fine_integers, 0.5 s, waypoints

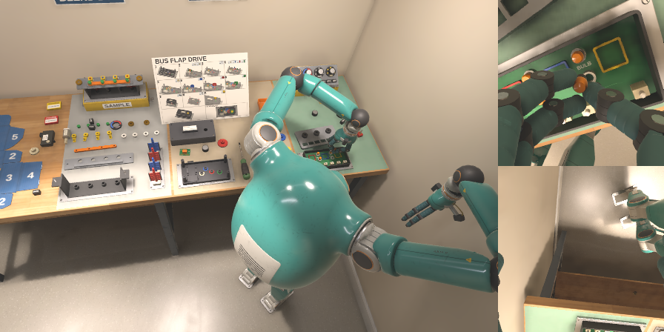R 291 -301 245, 0 0 -100, -93 36 0, 126, tips 0 -75 146, 12 74 147, -12 74 147. L 407 116 72, -1 12 -99, 49 -87 -11, 0, tips 0 10 145, 12 -11 147, -12 -3 144. Base. Camera -530 -185 1217, 43 35 -83, 72 -68 8
29052,-30092,24499,17717,-25884,17,12610,0,-7489,14558,1151,7364,14674,-1152,7364,14674,40740,11554,7247,-29265,-7649,-345,0,0,985,14522,1151,-1116,14674,-1152,-251,14386,0,0,0

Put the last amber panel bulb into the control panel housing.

28977,-29982,24548,17720,-25888,12,12610,0,-7487,14560,1151,7360,14675,-1152,7360,14675,40618,10844,6047,-29389,-7124,-376,0,0,357,14273,1151,-60,14210,-1152,-232,14338,-39,-8,2
